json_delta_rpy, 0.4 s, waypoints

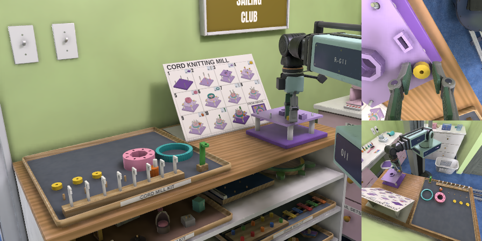R 147 -475 100, 0 0 -100, -3 100 0, 34. Base. Camera 471 619 421, 3 -96 -28, -100 -2 -5

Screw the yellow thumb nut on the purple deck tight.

{"arm": {"position": {"x": 0.0, "y": 0.0, "z": -0.1}, "rotation": {"roll": 0.0, "pitch": 0.0, "yaw": 60.3}}}
